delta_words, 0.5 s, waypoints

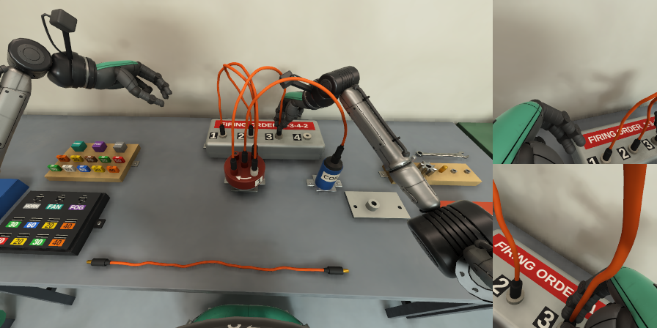R 102 378 492, -28 96 -3, -14 -1 99, 4, tips 17 37 124, 24 54 125, 6 59 125, -10 41 61, -22 40 55. L -207 260 450, 71 70 -6, -11 3 -99, 23, tips 15 -28 124, 24 -66 125, 6 -66 125, -10 -40 66, -21 -39 59. Base. Camera 499, 0 75 66, 100 0 0

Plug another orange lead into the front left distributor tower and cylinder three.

R down 22 near 1 tipnear 1 close 4t499506499i500498500m500496499r500500500l500500500 L down 1 away 2 tipaway 0 close 1t500500500i500500500m500500500r500500500l500500500 B500500500
